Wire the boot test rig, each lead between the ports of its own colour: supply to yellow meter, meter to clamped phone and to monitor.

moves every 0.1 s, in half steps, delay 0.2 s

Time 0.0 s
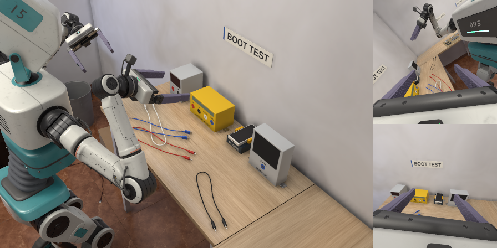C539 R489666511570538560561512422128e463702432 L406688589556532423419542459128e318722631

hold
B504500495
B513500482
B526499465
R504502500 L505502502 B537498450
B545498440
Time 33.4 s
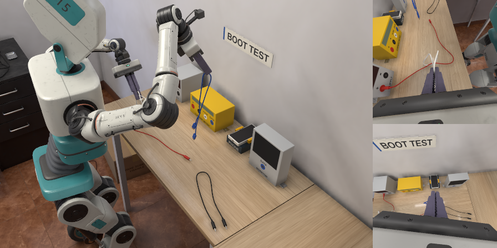C539 R517668535547585523535506406002e480652457 L442751610537579450419500441003e346710664

hold
hold
hold
hold
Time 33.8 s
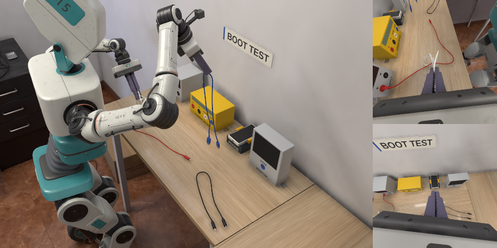C539 R517668535547585523535506406002e480652457 L442751610537579450419500441003e346710664

hold
hold
hold
hold
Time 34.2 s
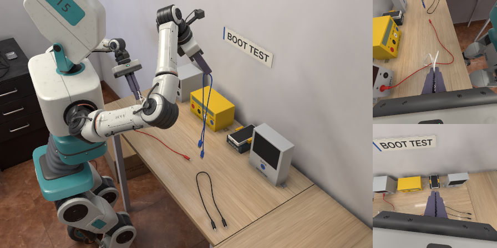C539 R517668535547585523535506406002e480652457 L442751610537579450419500441003e346710664

hold
hold
hold
hold
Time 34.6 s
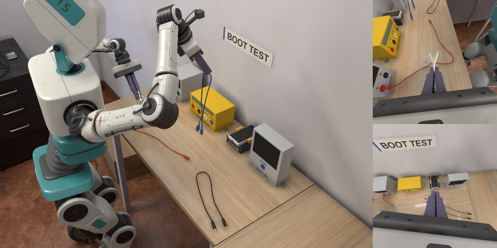C539 R517668535547585523535506406002e480652457 L442751610537579450419500441003e346710664

hold
hold
hold
hold
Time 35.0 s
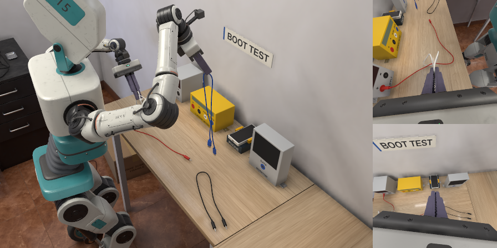C539 R517668535547585523535506406002e480652457 L442751610537579450419500441003e346710664

hold
hold
hold
hold
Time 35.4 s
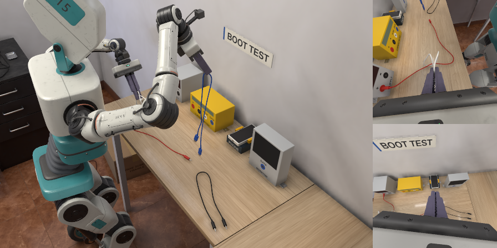C539 R517668535547585523535506406002e480652457 L442751610537579450419500441003e346710664

hold
hold
hold
hold
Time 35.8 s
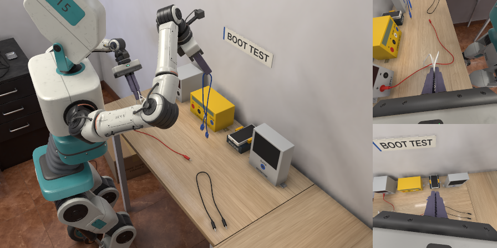C539 R517668535547585523535506406002e480652457 L442751610537579450419500441003e346710664

hold
hold
hold
hold
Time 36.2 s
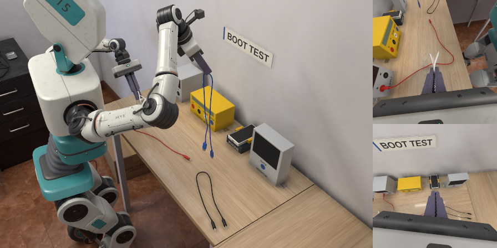C539 R517668535547585523535506406002e480652457 L442751610537579450419500441003e346710664

hold
hold
hold
hold
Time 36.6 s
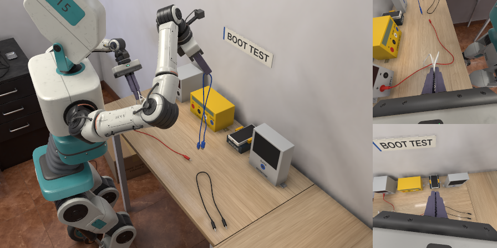C539 R517668535547585523535506406002e480652457 L442751610537579450419500441003e346710664

hold
hold
hold
hold
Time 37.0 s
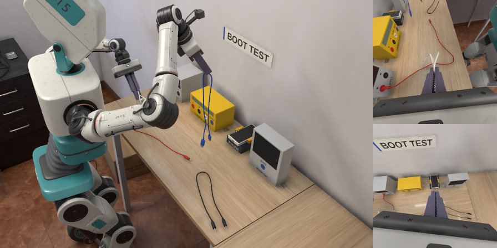C539 R517668535547585523535506406002e480652457 L442751610537579450419500441003e346710664

hold
hold
hold
hold
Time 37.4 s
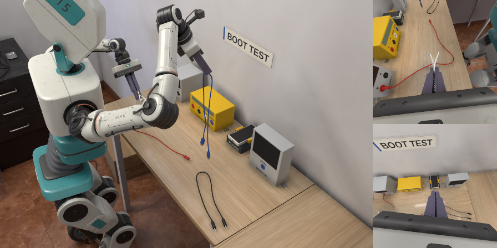C539 R517668535547585523535506406002e480652457 L442751610537579450419500441003e346710664

hold
hold
hold
hold
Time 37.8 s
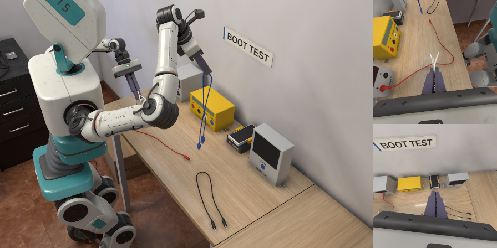C539 R517668535547585523535506406002e480652457 L442751610537579450419500441003e346710664

hold
hold
hold
hold
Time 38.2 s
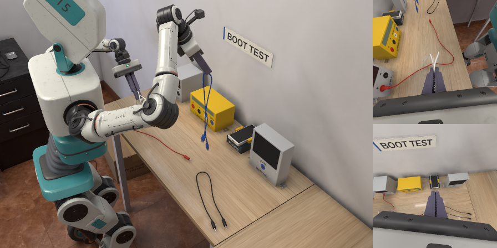C539 R517668535547585523535506406002e480652457 L442751610537579450419500441003e346710664

hold
hold
hold
hold
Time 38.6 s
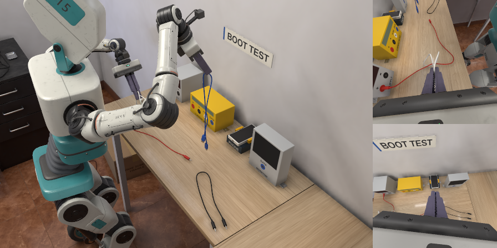C539 R517668535547585523535506406002e480652457 L442751610537579450419500441003e346710664

hold
hold
hold
hold
R511506485497498499500 L504506494503500503500
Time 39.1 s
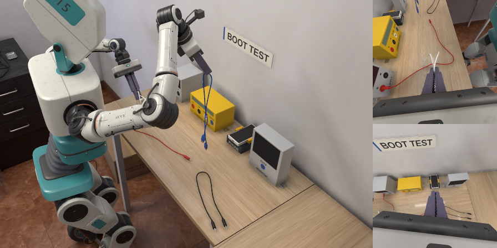C539 R517668535547585523535506406002e480652457 L442751610537579450419500441003e346710664

R526516468494498496500 L508514488506500504500
R543528446491496493500 L515524479509500507500
R554536431486494493500 L517530472513500510500
R560542424484496493500e491532454 L520532468515500511500
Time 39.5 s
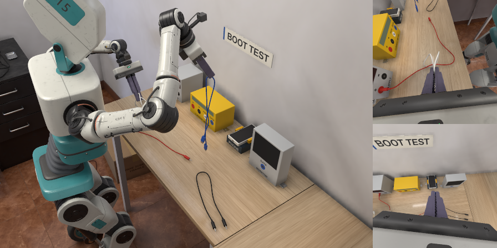C539 R522671528549584521536501407002e480656452 L443754607534582454419500441003e351715664

R560548424484496493500e489530457 L519534471517500510500
R557552428483498496500 L516536476515500511500
R554560431484500498500 L513536480514498509500
R554564431484500498500 L512538482512498508500
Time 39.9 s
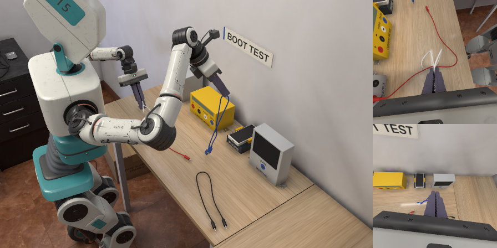C539 R535681512552584512539489409002e478663443 L447762601527589463419500441003e366723661

R554564431485498495500 L511536485512500508525
R553562432486498497500 L508528488509500507500
R551564433486500497500 L505518491506500504500
R547568434487500499500 L503510497
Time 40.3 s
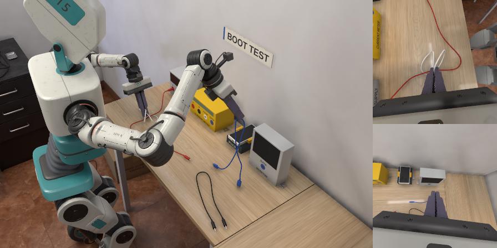C539 R547695497554584503540478411002e476671436 L450769598521593471420500441003e376727658

R546572437489500500500
R544572437491500499500
R542574438491502499500
R542574438492502501500 L500494500
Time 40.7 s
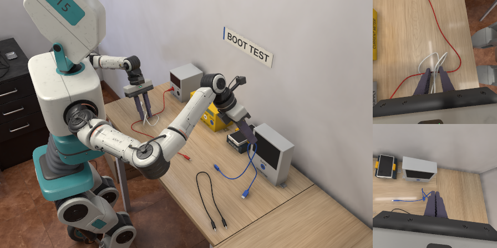C539 R557711483554584496540470413002e474678432 L450770597521594472420500441028e377728657

R542574438490500502500e492512490 L498486501
R542574438491500499500 L496464506
R543574440491500499500 L493440509
R539578441492500501500 L493426509
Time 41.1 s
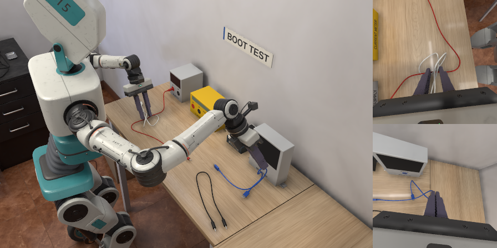C539 R566727469553584490540465415002e472681430 L450766598521594472420500441028e377727658

R538580444494502502500 L497426503
R537582447494502502500 L513440480498504501500
R536584449494502502500 L532460451496506500500
R536582449494502502500 L549478427495506498500
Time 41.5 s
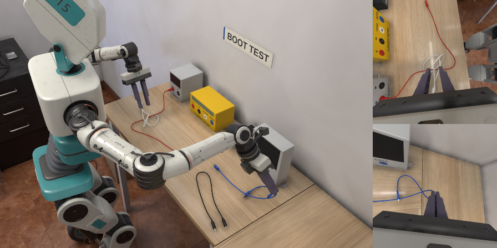C539 R575745457551585485540461417002e474685431 L450751597521594472419500441028e383721659

R535578452494502502500 L556488413494506496500
R530570456494500502500 L560492407493506494500
R525560464494500502524 L563494408491506495500
R518542474 L564500412491506495500
